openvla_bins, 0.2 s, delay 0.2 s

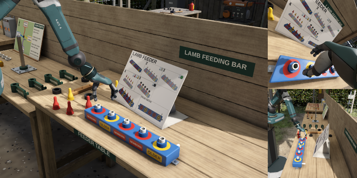R -142 42 1283, -1 91 41, 96 -11 26, 64, tips 15 7 124, 24 87 126, 6 86 126. Base. Camera 698, 1 -91 -41

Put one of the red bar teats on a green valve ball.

106 118 156 128 112 119 171 128 128 128 128 128 128 128 128 128 128 128 128
